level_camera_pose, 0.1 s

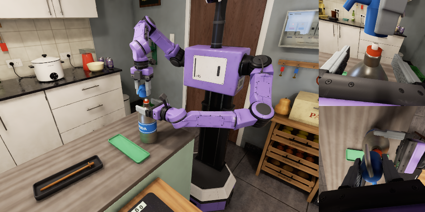R -87 308 772, 0 100 0, 92 1 -40, 44. L -80 375 768, -74 -1 67, 67 -1 74, 94. Base. Camera 588, -1 45 89, 100 3 0
R478577443500600500592501460044 L480594442426499567567499574094 B500500500

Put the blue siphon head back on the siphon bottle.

R481582441500600500592500462034 L479599443426500567567499574094
